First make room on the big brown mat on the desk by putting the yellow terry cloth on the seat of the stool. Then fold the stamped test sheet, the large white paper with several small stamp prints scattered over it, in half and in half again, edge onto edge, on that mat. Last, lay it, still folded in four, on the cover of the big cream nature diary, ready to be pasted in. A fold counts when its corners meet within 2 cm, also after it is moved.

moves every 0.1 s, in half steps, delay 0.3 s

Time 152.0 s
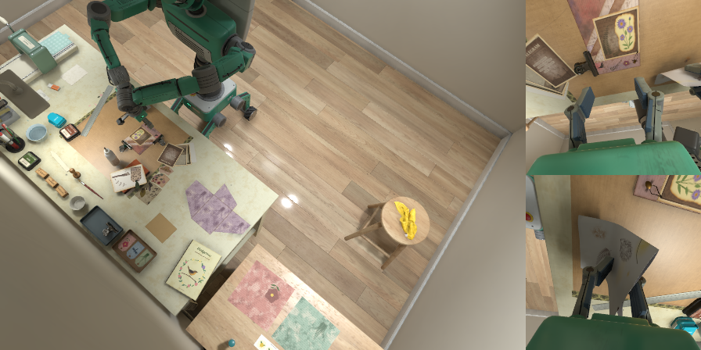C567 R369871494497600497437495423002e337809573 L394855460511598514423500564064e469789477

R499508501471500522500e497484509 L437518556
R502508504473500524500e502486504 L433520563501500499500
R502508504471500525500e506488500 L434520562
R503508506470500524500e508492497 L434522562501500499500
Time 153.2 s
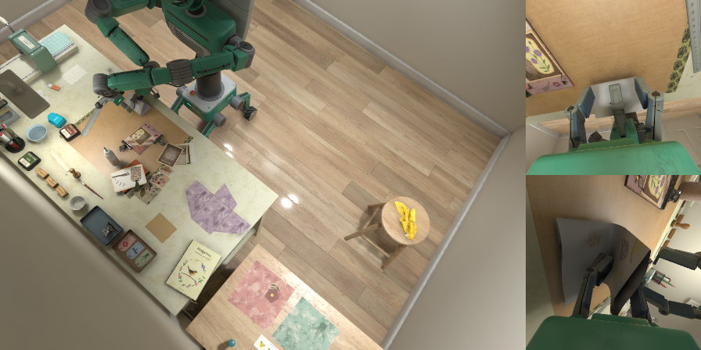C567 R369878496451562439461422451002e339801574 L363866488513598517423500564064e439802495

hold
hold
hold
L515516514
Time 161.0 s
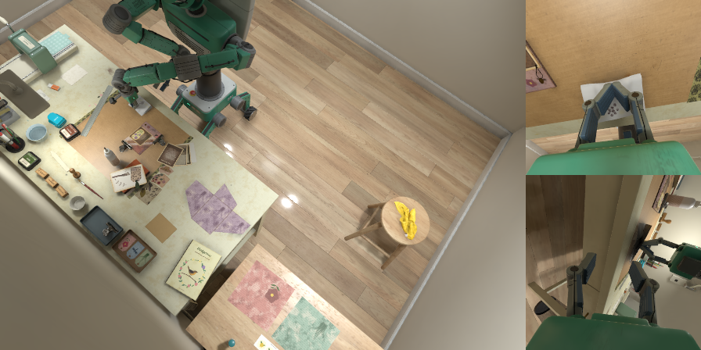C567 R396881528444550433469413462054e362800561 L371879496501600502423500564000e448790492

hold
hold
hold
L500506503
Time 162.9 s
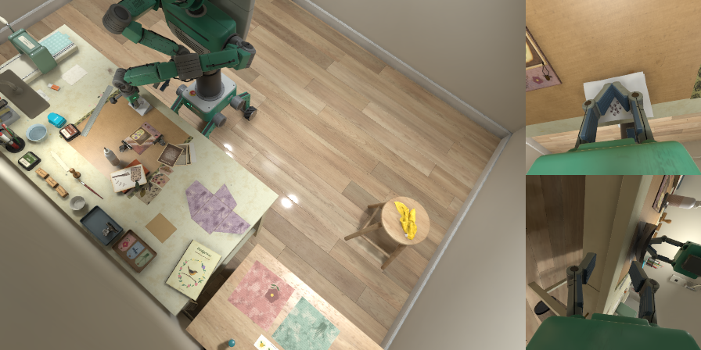C567 R396881528444550433469413462054e362800561 L373876495501600501424500565000e449789492

L504524504
L502518504
L500508503
hold
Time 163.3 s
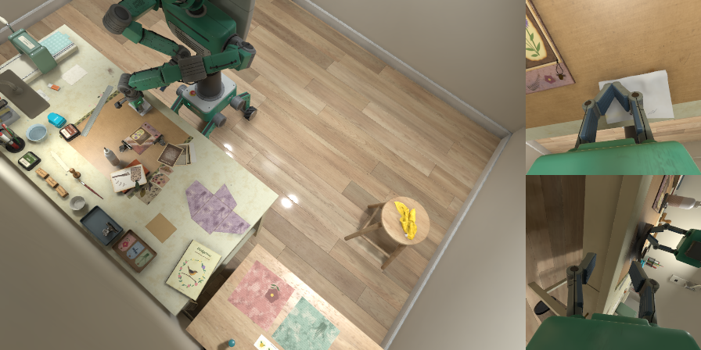C567 R397881528444550433469413462054e362800561 L378880491502600501424500565000e454788488

hold
L501502501
L501508501
L500512503
L500516503
hold
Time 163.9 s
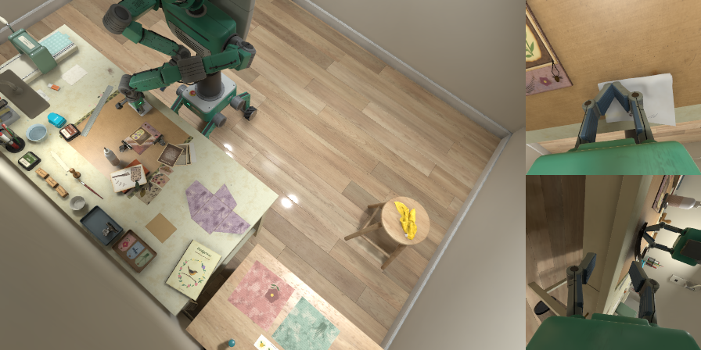C567 R397881528444550433469413462054e362800561 L378881491501600501424500565000e453789488

L501518501
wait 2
L501508501
L499494501
L499476501501500499500
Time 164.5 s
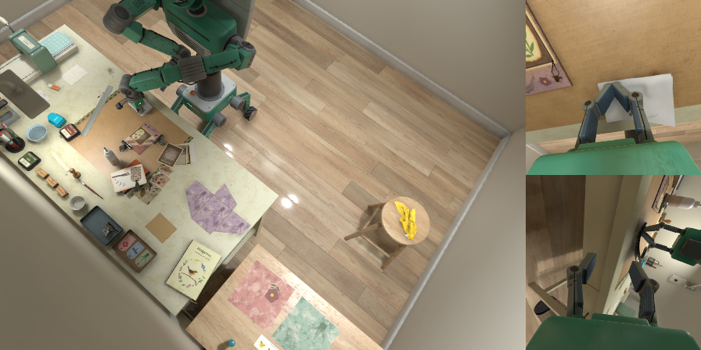C567 R397881529444549433469413462054e362800561 L378881491501600501424500565000e453789488

L496462504
L482464516
L464476530
L455486537
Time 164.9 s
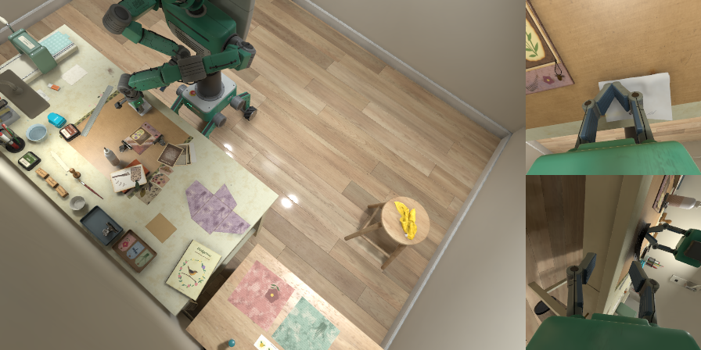C567 R396881528444550433469413461054e362800561 L377878491502600502424500565000e453788488

L453492541
L459496535
L470498527
L484498515
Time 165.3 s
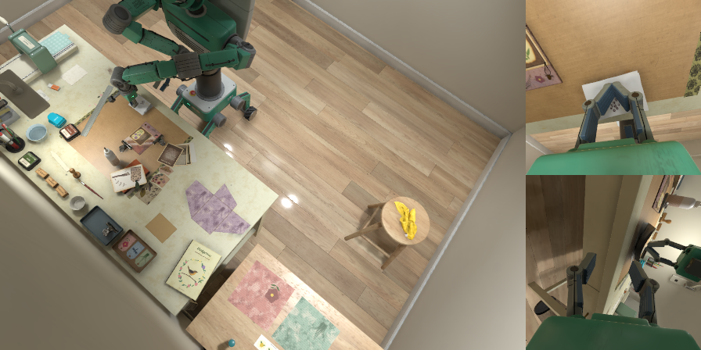C567 R396881528444550433469413462054e362800561 L370874497502600502424500565000e449788493

hold
L501496501
hold
L501498501
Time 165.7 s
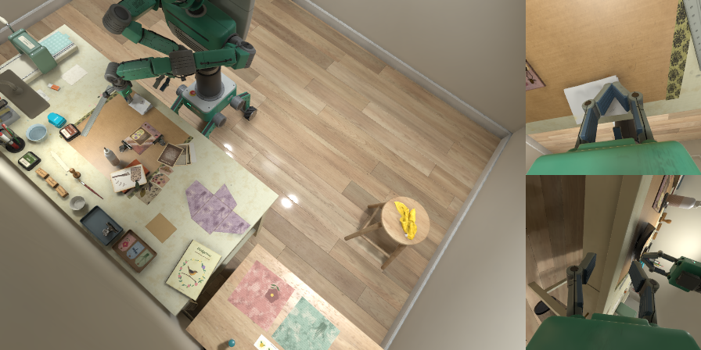C567 R396881528444550433469413462054e362800561 L364874501502600502424501565000e443791497

L503506500500496500500
L506516497499490501500
L504522498
L504524501500496500500
L504522504
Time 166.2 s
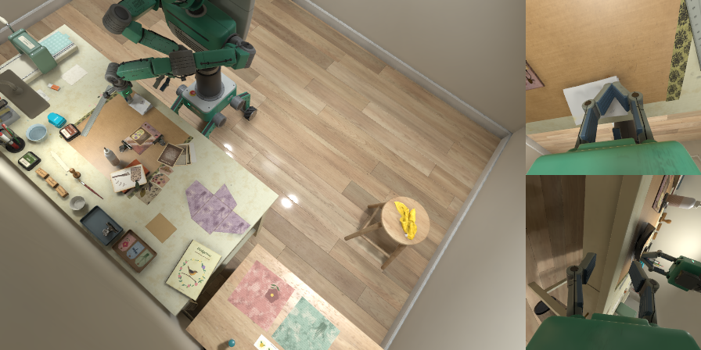C567 R396881528444550433469413462054e362800561 L364876501502600502422500563000e443791497

L503516503
L503506503
hold
hold
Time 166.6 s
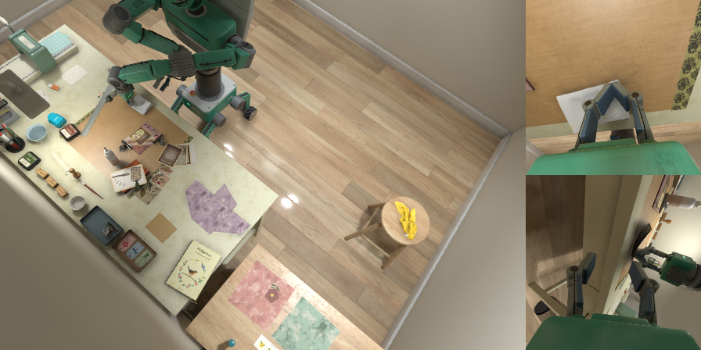C567 R396881528444550433469413462054e362800561 L365881501502600502420500560000e442792497

hold
L501506501
L501510501
L501514501
L501518501
hold
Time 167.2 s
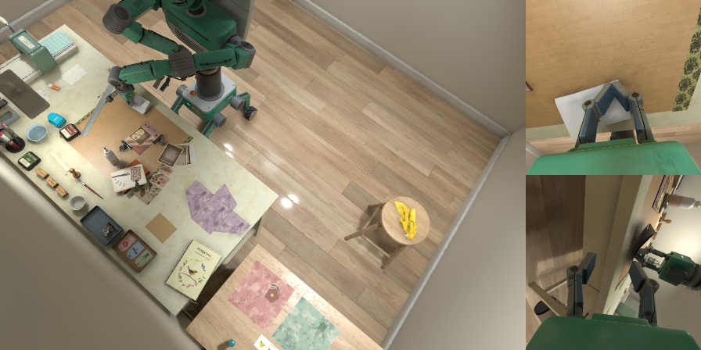C567 R397881528444549433469413462054e362800561 L365881501501600501420500560000e442793497

L501520501
hold
hold
L501506501
L501490499501500499510
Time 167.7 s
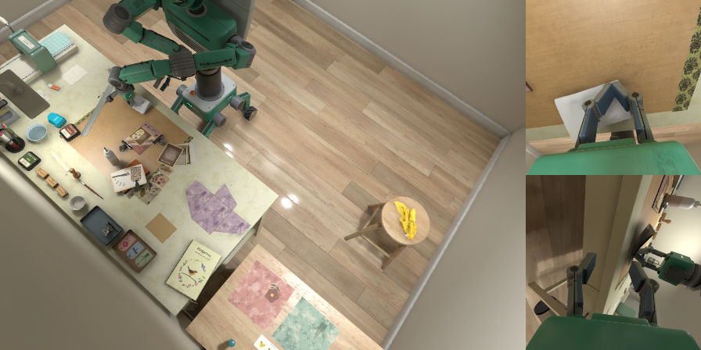C567 R397881529444549433469413462054e362800561 L365881501501600501420500560000e442793497

L504470496501500499500
L510454493501502499540
L518458487501502499540
L526470478501500499540
L527478476500498500540
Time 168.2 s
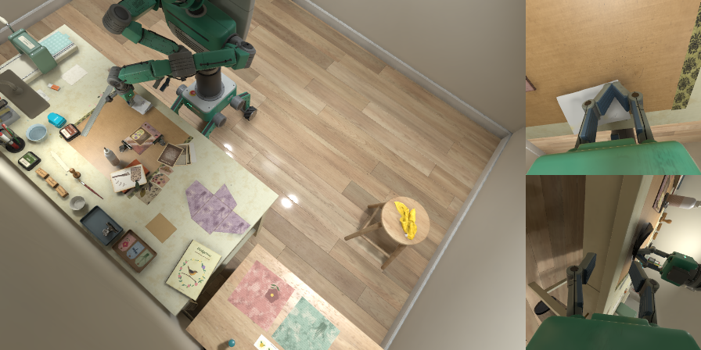C567 R396881528444550433469413461054e362800561 L365879500502600502420500560000e443792497

L522482482500500500535
L512488492
L504494498
hold
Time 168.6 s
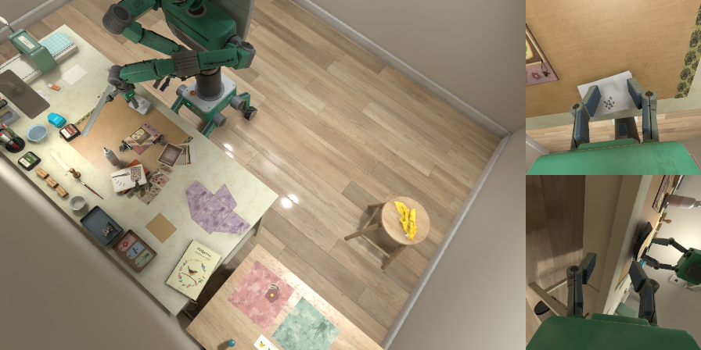C567 R396881528444550433469413462054e362800561 L370872496503600503420500560054e448787494

hold
L507520498497492503500
L513542495496486504503
L510542498497490503500
L504530501
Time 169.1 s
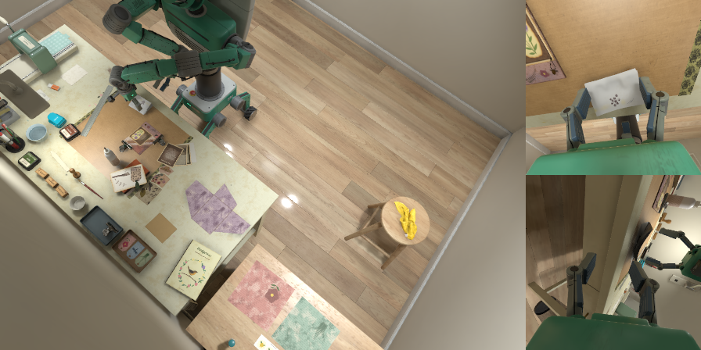C567 R396881528444550433469413462054e362800561 L371871495503600503421500561076e449787493

L503520503
L503514503
L501508501
hold
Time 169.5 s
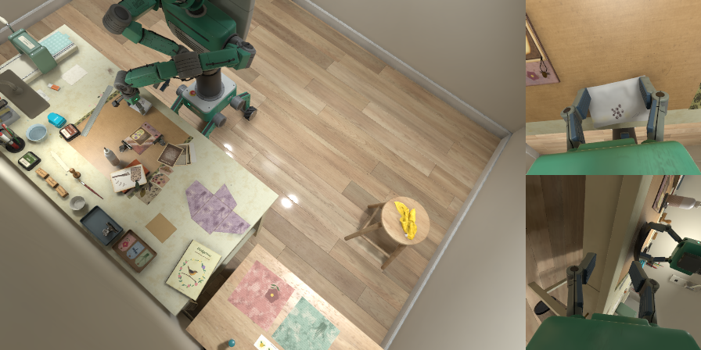C567 R396881528444550433469413462054e362800561 L373880494500600501417500555077e449788492

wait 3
L501506501
L501512501
L501516501500500500503
L501522501
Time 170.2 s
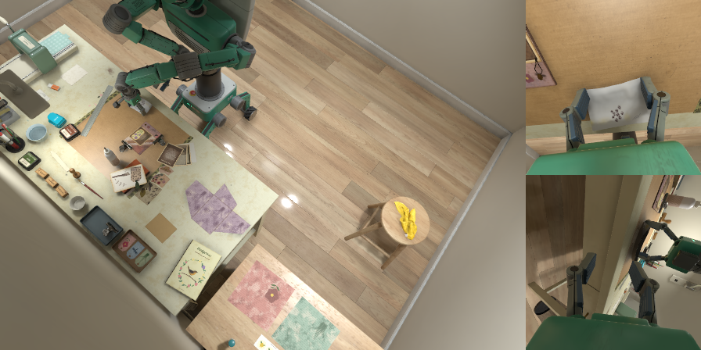C567 R397881528444550433469413462054e362800561 L373882494500600501417500555079e448789492

L501526501
L501530501
hold
L501530501
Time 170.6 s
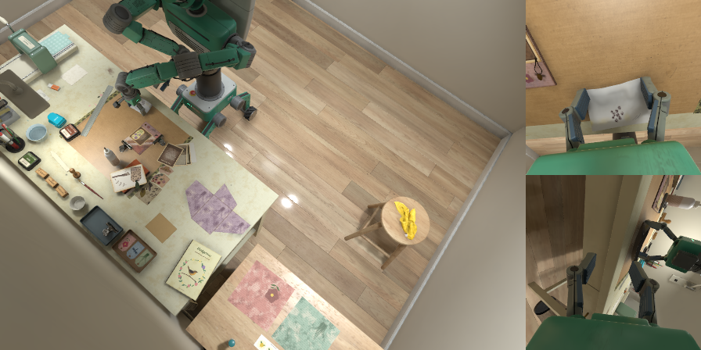C567 R397881529444549433469413462054e362800561 L373882494500600501417500555080e448789492

hold
hold
L501518501501500499509
L500506500501500499510
L500488500501500499504
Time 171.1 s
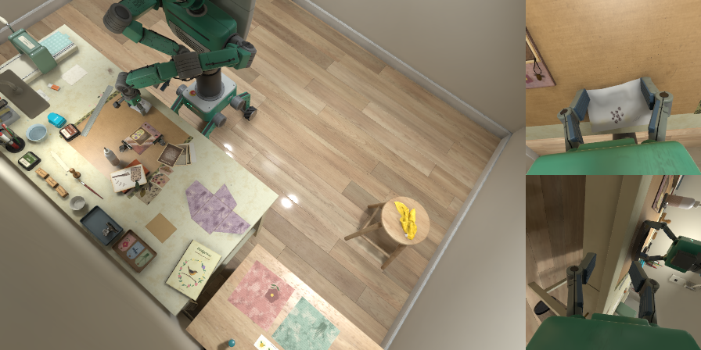C567 R397881529444549433469413462054e362800561 L373882494500600501417500555082e448789492

L499468499501500499507
L499460499
L500464500
L501478501
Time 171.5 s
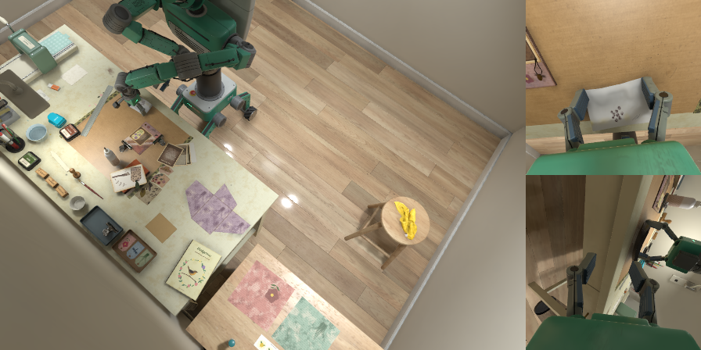C567 R396881528444550433469413461054e362800561 L373881494501600502417500556091e448789493

hold
hold
hold
hold
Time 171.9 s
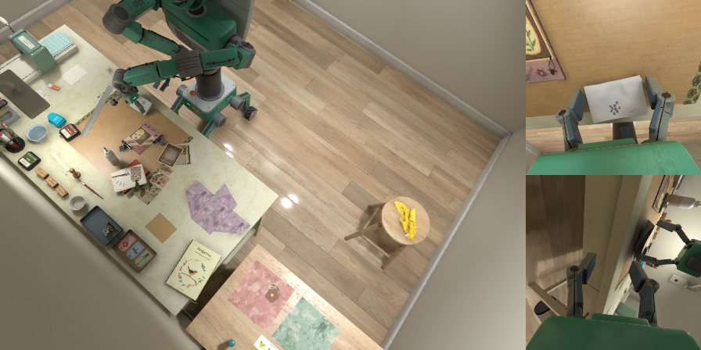C567 R396881528444550433469413462054e362800561 L372875493501600502417500555090e450786493

hold
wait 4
L509500511499500501494
L516502521499500501487
L519508523497500500500
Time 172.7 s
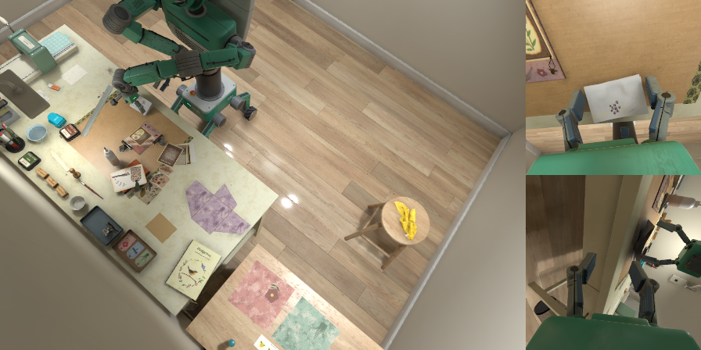C567 R396881528444550433469413462054e362800561 L372875493501600502417500555090e450786493

L518514522496498502500
L512520514499498501500
L504522507
L502520504
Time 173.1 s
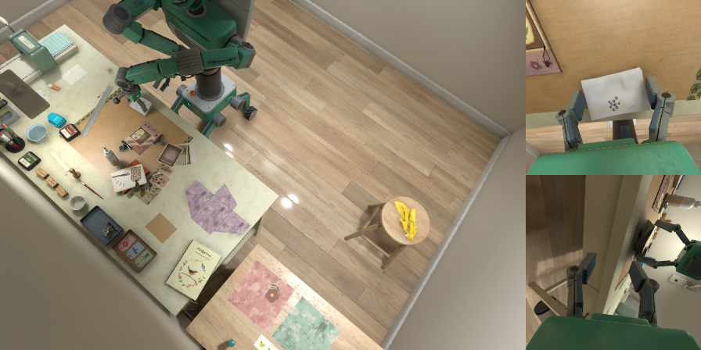C567 R397881528444550433469413462054e362800561 L375876497501600501417500556089e451784494

L502514504
L501506501
L501504501
hold
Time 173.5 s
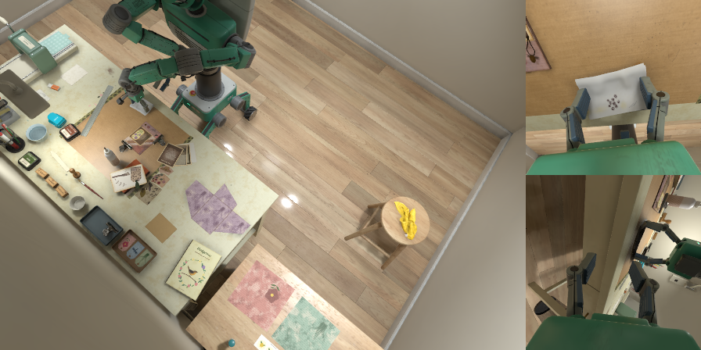C567 R396881528444550433469413461054e362800561 L376881499500600500416500555077e450785494

hold
L501494501500502500503
L501484501500502500505
L501472501
L501464501500500500503
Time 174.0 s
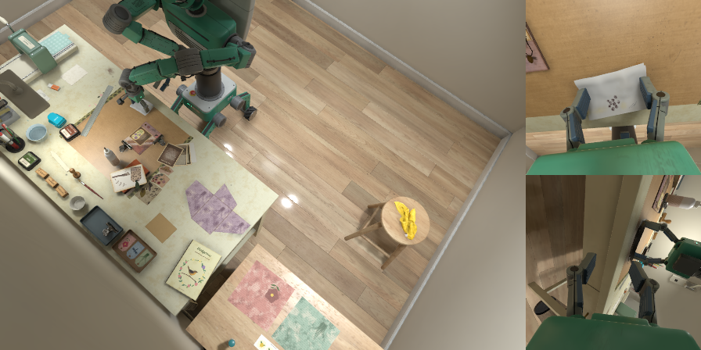C567 R397881528444550433469413462054e362800561 L376881499500600500416500555077e450785494

L500466503
L500474503
L501484501
hold
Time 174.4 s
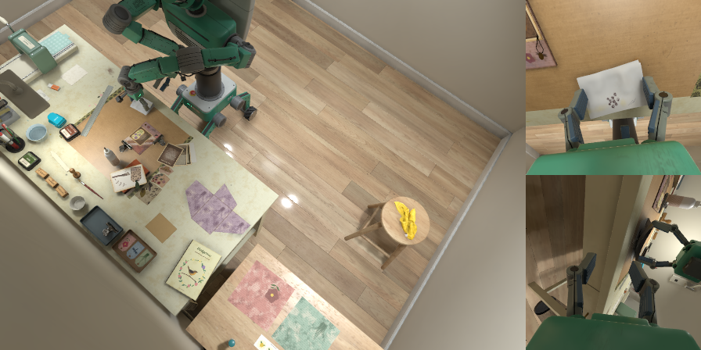C567 R396881528444550433469413462054e362800561 L377876499500600500417500556084e452782494

hold
hold
L503512503501492499494
L506526503503486497500
L506530503503490497500
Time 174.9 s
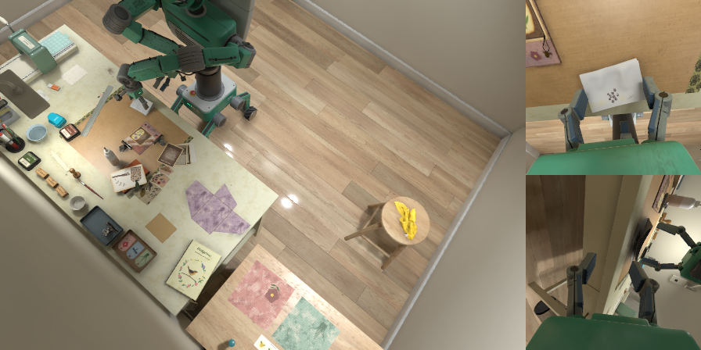C567 R396881528444550433469413462054e362800561 L377874499500600500417500556084e453781495

L503524503501496499500
L503518503
L501514501
L501508501
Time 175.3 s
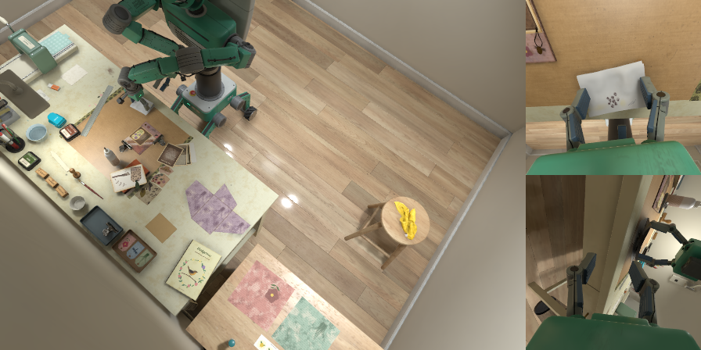C567 R396881528444550433469413462054e362800561 L377878499502600502413500550078e451783494

hold
hold
hold
L501500501
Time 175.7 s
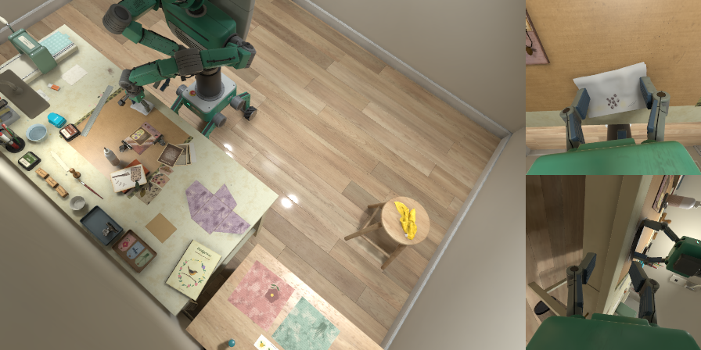C567 R397881528444549433469413462054e362800561 L377882499502600502413500549078e450785494

L503500503
L508500512500504500500
L514500526501508499500
L520498540501510499500
L524498547500512500500
L524498550500514500500
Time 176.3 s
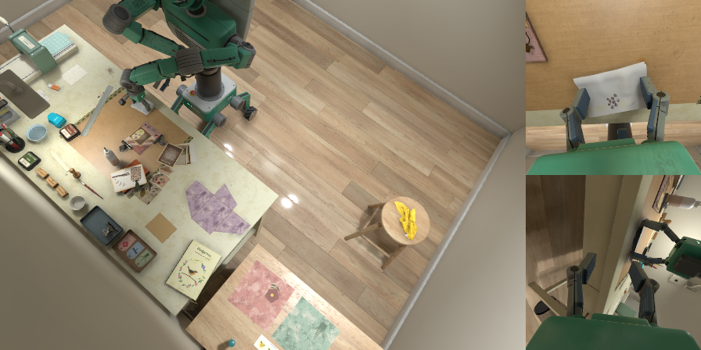C567 R396881528444550433469413462054e362800561 L378881500501600502414500551078e450784494

L523498549501514499500
L521498542501512499500
L517498532501508499500
L511498518
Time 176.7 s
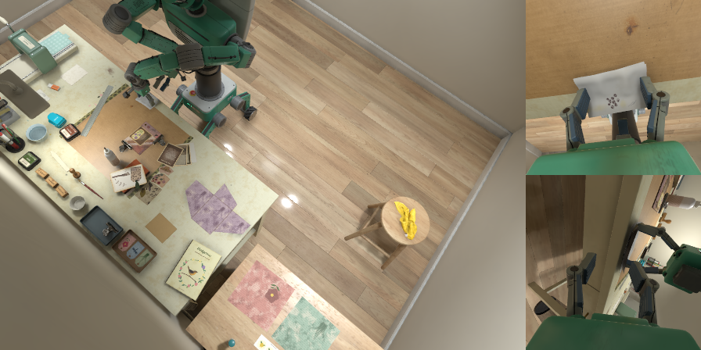C567 R397881528444550433469413462054e362800561 L383881510502600503419500559078e452780496

L503498506500502500500
hold
hold
R494498495
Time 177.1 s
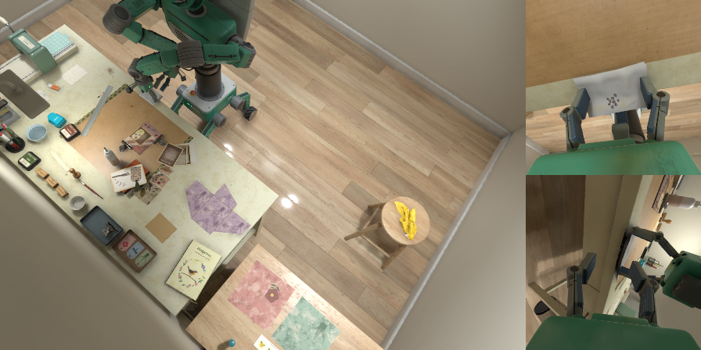C567 R396881528444550433469413462054e362800561 L386881515503600503422500563078e452778498

R490498488499498499497
R484500482
R482500478
R484498479501500499500
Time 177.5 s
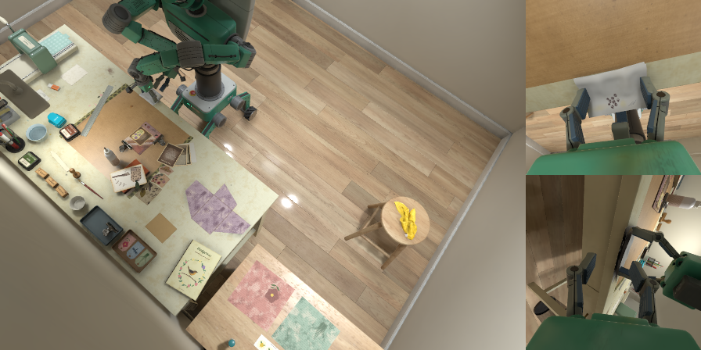C567 R396881527445549433469413462054e362800561 L386881515503600503423500563078e452778498

R488498486
R494498495
R499498499
hold
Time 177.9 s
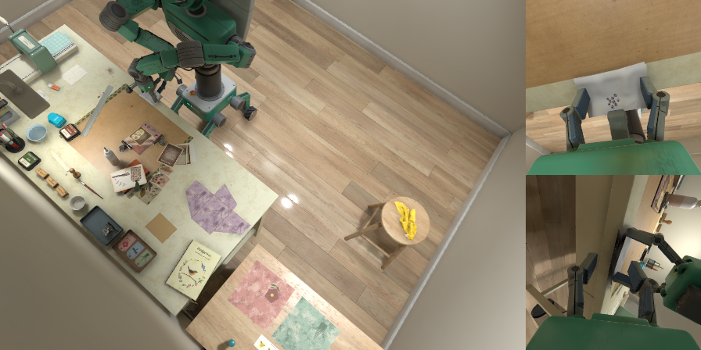C567 R392881523445550433468414461051e359799563 L386881515503600503423500563078e452778498

R500498503500500500460
R500498503500500500460
R501496501500500500460
hold
R501498501500500500460
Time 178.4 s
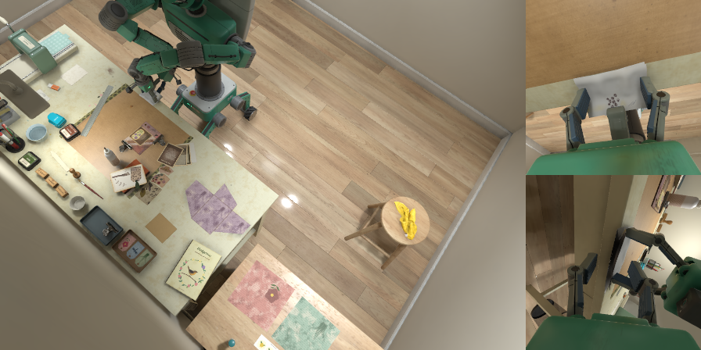C567 R391881522446550433468414461051e358798563 L386881515503600503423500563078e452778498

R501498501500500500477
hold
hold
hold
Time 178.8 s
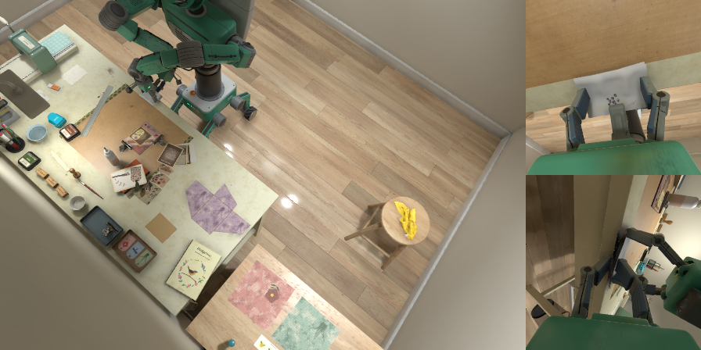C567 R391881522446550433468414461011e358798563 L386881515503600503423500563078e452778498

hold
hold
hold
L501496501500500500503
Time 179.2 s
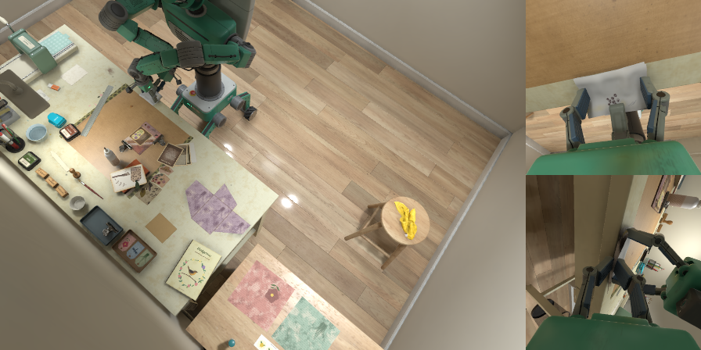C567 R391881522446550433468414461003e358798563 L386881515503600503423500563078e452778498

L500484497
L500470492500500500507
L500462489
L501466490
L500478494
hold
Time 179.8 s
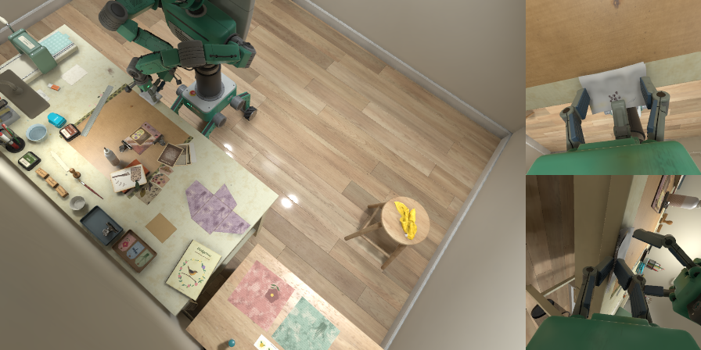C567 R391881522446550433468414461003e358798563 L386877514503600503423500563083e453777498

hold
hold
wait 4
R500498503
hold
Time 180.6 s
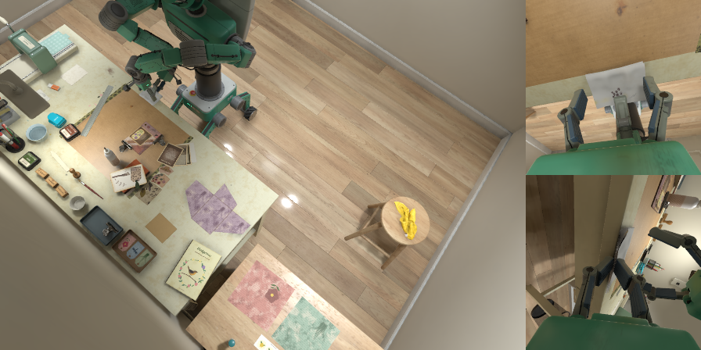C567 R391881522446550433468414461003e358798563 L386874513503600503423500563085e455776497

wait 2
L514480488
R501494501 L526460472
R499480501 L540442458
R494466500501500499500e475480521 L551438451500498500500
R487450496506500497500e466470534 L553442451500490500500
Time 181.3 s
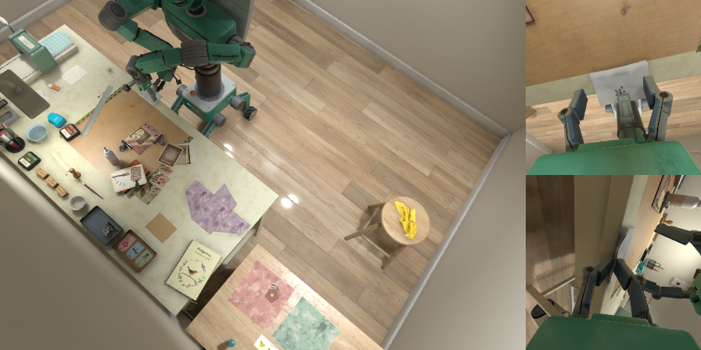C567 R391881522446550433468414461003e358798563 L387871511503600503423500563085e457775497

R481442494507500496500e462460544 L554452457500480500500
R468436487504500496500e457456553 L557462460499472499500
R458438480504500496500e453462557 L557468463499468499500
R450442475508498500500e454466558 L557472463499466499500
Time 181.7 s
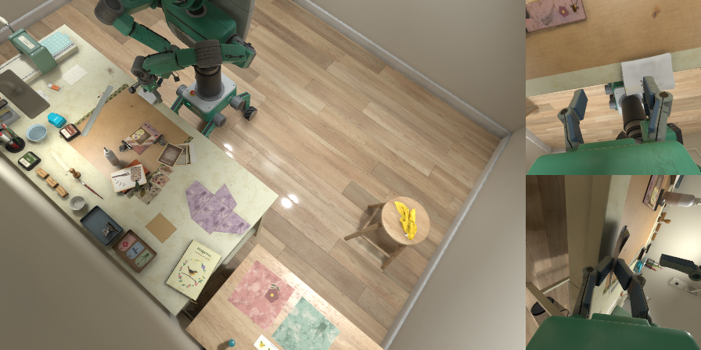C567 R389873522446553434467415459003e354794568 L398859500502600503419499559085e471769492

R444444472510494504500e458470560 L558472464497466500500
R444444472514488508500e462470558 L558472464497466500500
R445446474517484514500e469472553 L558472464499466499500
R454454479518482516500 L558474464499466499500
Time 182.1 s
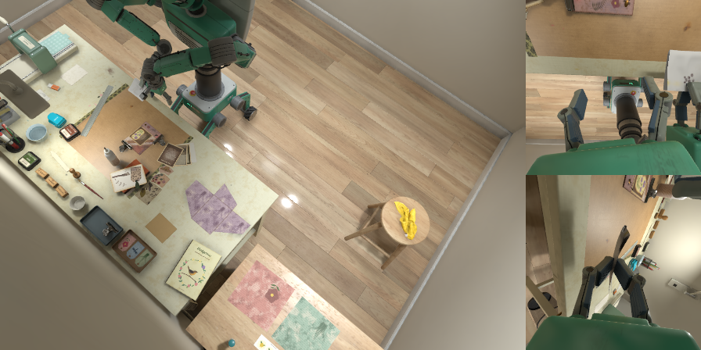C567 R380861517448558437466418454003e345785580 L410853491501600503407500538085e485763491

R465466484521478519500 L559474462499466499500
R481478491525470529500 L561472464499466499500
R494492497533462538500e516478507 L560472465499466499500
R500498503540452548500e523476502 L558472464497466500500
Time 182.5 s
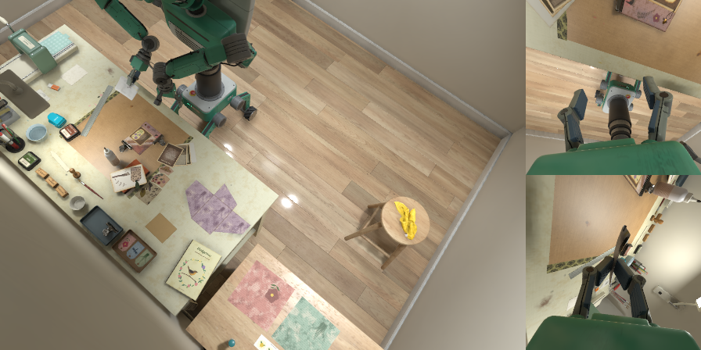C567 R369851511450561438481423440003e339778591 L423848483500600502401500512085e499759492

R503498503544444555500 L555474464497466500500
R502496504546440559500e533470503 L548476471499470499500
R500496503547440561500 L537482477499478499500
R497498503549442559500e535474503 L519488488
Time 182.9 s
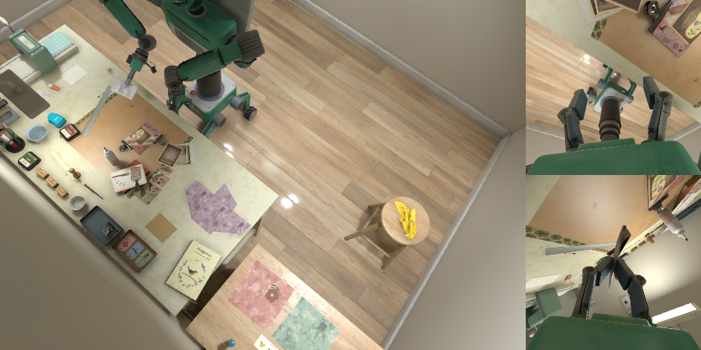C567 R367849510450561439525443422003e342773594 L436842474499600501401499486085e512757495

R500498503549442559500 L506494500499498499500
R500498503549440559500e537476501
R499496504549440559500
R499496504547440558500
